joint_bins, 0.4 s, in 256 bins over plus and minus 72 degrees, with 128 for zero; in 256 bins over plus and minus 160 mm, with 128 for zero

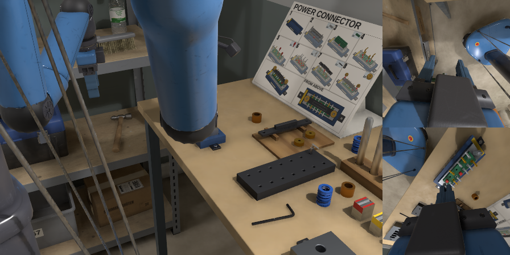R joints -40 21 97 0 -115 -81, 444 89 133, 4 4 -100, 86 51 6, 4. L joints 34 -9 129 0 -114 -69, 324 383 105, 9 6 -99, -56 -82 -10, 54. Torso joints 780. Base. Camera -201 -511 545, 62 60 -50, 69 -72 -2

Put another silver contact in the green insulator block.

124 140 104 128 135 73 15 128 128 128 128 128 128 146 128 128 128 128
